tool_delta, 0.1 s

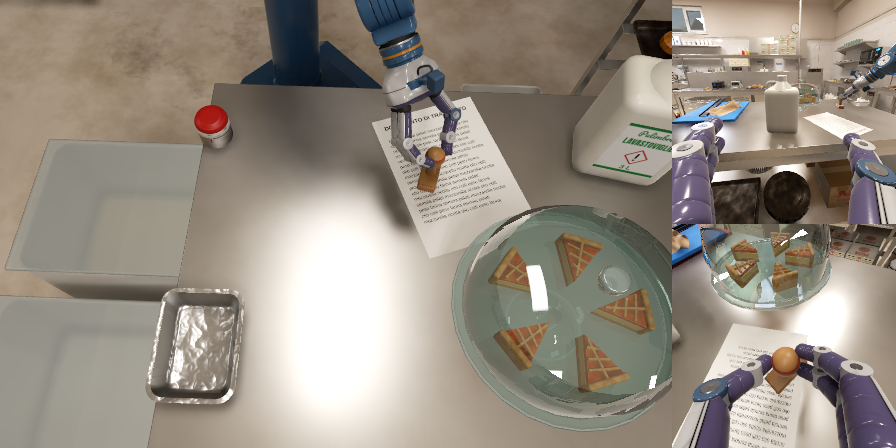R 156 638 416, 38 70 -60, -85 1 -52, 23, tips 0 -20 146, 12 20 146, -12 20 147. L 574 568 900, -16 5 -99, -99 6 16, 126, tips 0 75 145, 12 -74 147, -12 -74 147. Camera 776, 0 91 42, 100 0 0

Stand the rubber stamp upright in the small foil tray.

R503554504490500508485t500509497i500494498m500492498 L500500501500500500500
